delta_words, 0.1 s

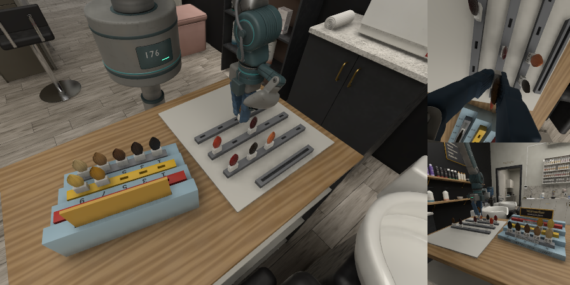R 95 435 476, 0 100 0, 53 0 -85, 11. Base. Camera 551, 1 76 65, 100 -2 0

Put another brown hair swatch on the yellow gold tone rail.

R left 48 near 29 cw 1 tipleft 1 close 3 B500500500
